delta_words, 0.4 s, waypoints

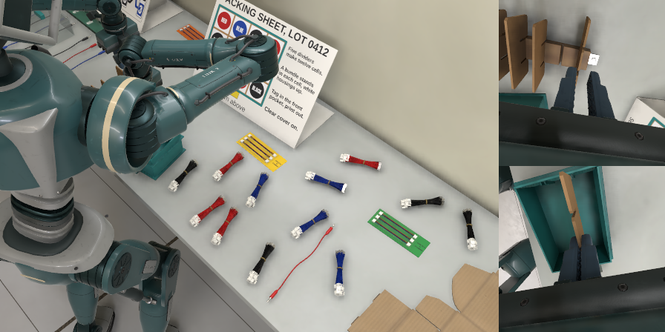R -275 990 962, -4 100 4, 57 -1 82, 2. L -365 1008 1185, 1 100 0, 72 -1 69, 16. Base. Camera 1132, 0 78 62, 100 0 0

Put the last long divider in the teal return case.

R down 14 tipaway 0 close 2 L left 1 away 1 tipaway 0 B500500500
